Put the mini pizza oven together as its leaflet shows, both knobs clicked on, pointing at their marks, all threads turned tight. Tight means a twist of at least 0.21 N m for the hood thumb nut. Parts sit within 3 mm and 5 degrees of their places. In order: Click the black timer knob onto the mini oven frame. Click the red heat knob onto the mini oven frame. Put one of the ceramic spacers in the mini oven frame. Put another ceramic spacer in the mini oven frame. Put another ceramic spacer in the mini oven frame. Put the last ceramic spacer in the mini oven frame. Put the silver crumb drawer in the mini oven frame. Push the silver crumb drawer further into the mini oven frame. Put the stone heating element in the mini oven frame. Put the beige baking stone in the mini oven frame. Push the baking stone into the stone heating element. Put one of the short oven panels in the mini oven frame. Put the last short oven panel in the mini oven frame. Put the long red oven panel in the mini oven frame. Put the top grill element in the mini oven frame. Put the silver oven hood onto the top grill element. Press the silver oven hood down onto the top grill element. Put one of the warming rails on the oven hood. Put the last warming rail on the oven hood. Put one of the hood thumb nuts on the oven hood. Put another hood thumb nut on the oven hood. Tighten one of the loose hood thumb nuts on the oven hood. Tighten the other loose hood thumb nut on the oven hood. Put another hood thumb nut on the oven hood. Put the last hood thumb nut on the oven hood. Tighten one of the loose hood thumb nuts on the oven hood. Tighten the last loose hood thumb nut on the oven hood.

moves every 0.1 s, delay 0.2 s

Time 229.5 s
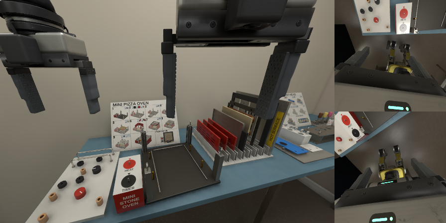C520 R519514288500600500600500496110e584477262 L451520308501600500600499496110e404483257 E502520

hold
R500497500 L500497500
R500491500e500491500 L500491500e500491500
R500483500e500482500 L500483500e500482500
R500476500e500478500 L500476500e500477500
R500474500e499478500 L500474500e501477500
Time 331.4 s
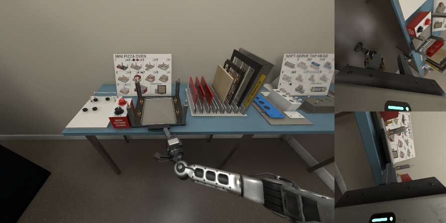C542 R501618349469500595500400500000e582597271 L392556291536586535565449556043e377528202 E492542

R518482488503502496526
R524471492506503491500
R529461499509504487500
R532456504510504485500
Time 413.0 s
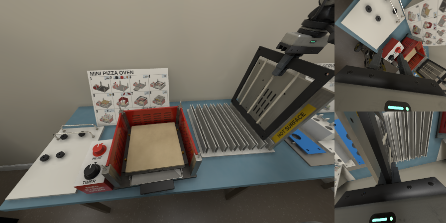C542 R605543356484599507401485494008e616512283 L392556291536586535565449556043e377528202 E492542

R465488487498499527500
R463489483498499527500
R462492480498498527500
R461493479498498527500
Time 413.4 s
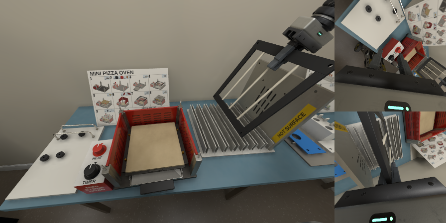C542 R592539352452588505412452493008e619516280 L392556291536586535565449557043e377528202 E492542

R459494478497499527500
R457497478497499526500
R454502477497498524500
R451506477497498523500
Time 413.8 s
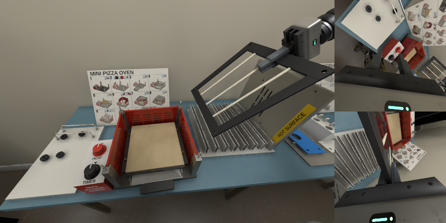C542 R575537343422563502437422494008e625524272 L392556291536586535565449557043e377528202 E492542

R450509477497499522500
R450511477497499521500
R452514480497499519500
R454518484497499516500
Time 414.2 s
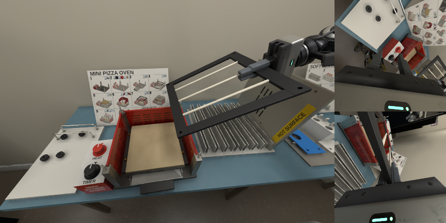C542 R551541333405531499469405496008e628530266 L392556291536586535565449557043e377528202 E492542

R456523488498499513500e495503512
R458527490499499510500e493503518
R459530492499499508500e491505524
R459531493498499508500e487509528
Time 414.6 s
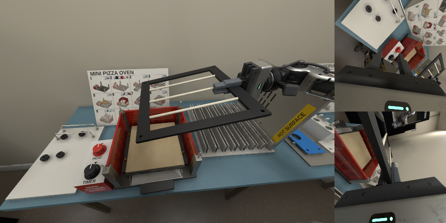C542 R534549328401514498486401498008e626532270 L392556291536586535565449556043e377528202 E492542

R461531493498499508500e485514528
R466531493499499506500e484517526
R473530494500499505500e485517522
R480528495
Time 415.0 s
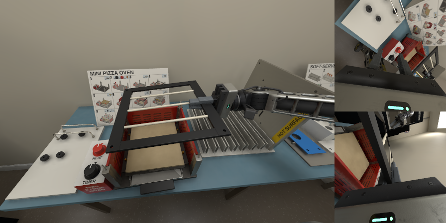C542 R517562326400504497496400500008e621537281 L392556291536586535565449557043e377528202 E492542

R488524497499500502500
R494517498
R498511498
R499506498
